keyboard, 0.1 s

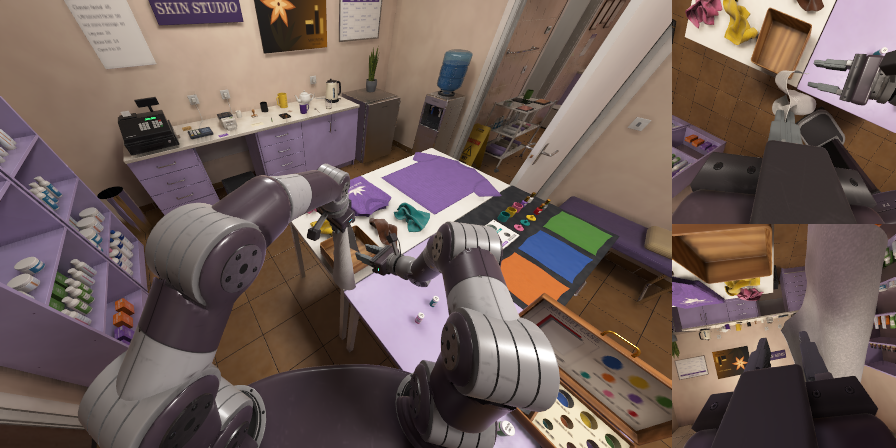R 101 644 497, -63 42 65, -72 0 -69, 43. L 4 474 458, 7 94 35, 73 19 -66, 2. Base. Camera 1752, 0 71 71, 100 0 0

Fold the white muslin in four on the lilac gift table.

R> a1 r1 L> x2
